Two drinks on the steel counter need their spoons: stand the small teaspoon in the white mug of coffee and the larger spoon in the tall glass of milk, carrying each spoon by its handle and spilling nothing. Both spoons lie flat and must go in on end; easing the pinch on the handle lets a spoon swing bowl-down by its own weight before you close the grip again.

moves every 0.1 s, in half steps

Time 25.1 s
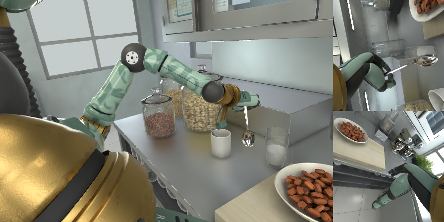C520 R503549269500600500600500493081t513490603i518589604m503590605e446537240 L559564411519562576402519509002t514473590i515454592m505464559e477514388

L569470533512532494500
L570476531511532493500
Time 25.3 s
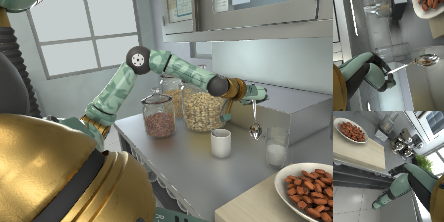C520 R502549270500600500600500493081t513490603i518589604m503590605e446537240 L567561414530558576404520522002t514473590i515454592m505464559e480516391

L569482530511532493500
L564488529509530495500
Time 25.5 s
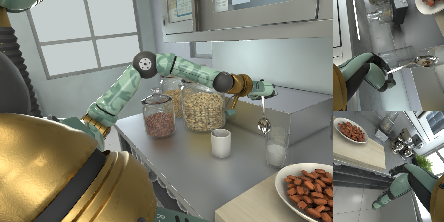C520 R503549270500600500600500493081t513490603i518589604m503590605e446537240 L575559417539555574408520534002t514473590i515454592m505464559e483520394

L554494526507522495500
L545498521504514495500
